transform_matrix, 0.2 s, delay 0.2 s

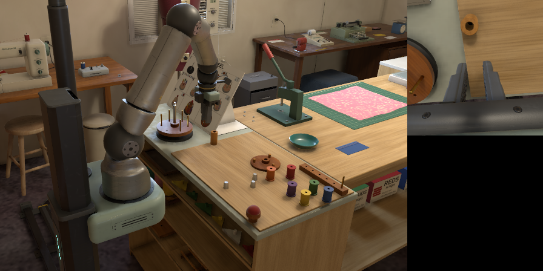R 462 226 132, 0 0 -100, 0 -100 0, 20. Base. Camera -342 -1039 786, 48 76 -44, 85 -52 3
matrix: 1.000 0.003 0.005 0.462 0.003 -1.000 0.004 0.226 0.005 -0.004 -1.000 0.132; gripper: 0.020
base: 0.000 0.000 0.000

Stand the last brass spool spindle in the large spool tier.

matrix: 1.000 0.003 0.004 0.505 0.003 -1.000 0.002 0.133 0.004 -0.002 -1.000 0.131
